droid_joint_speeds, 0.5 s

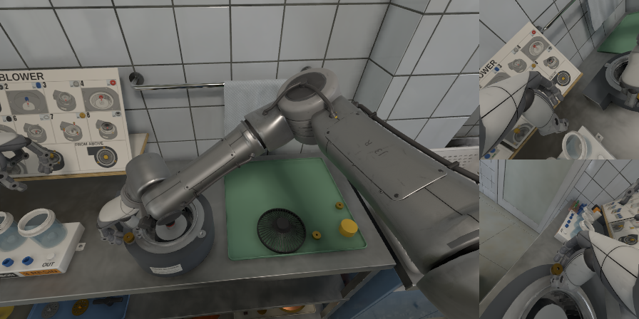R joints 92 12 -101 101 64 -28 32, 451 256 116, 0 -2 -100, -2 100 -2, 30, tips 15 28 134, 25 74 135, 6 74 135, -11 45 68. L joints 36 107 -45 129 81 -38 27, 530 437 278, 0 0 -100, -94 34 0, 40, tips 14 -22 134, 25 -79 135, 7 -79 135, -11 -43 71. Torso joints 753. Base. Camera 138 -5 666, 72 -7 -69, -9 -100 0

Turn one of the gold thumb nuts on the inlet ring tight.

[-0.28, -0.17, 0.63, -0.55, 1.46, -0.82, -2.54, 0.71, 0.000, 0.000, 0.000, 0.000, 0.000, 0.000, 0.002, 0.001, 0.000, 0.000, -0.002, 0.002, 0.01, 0.00, -0.01, 0.00, 0.00, -0.01, 0.00, 0.61, 0.000, 0.000, 0.000, 0.000, 0.000, 0.000, 0.000, 0.000, 0.000, 0.000, 0.000, 0.000, -0.001, 0.000, 0.000, 0.000]
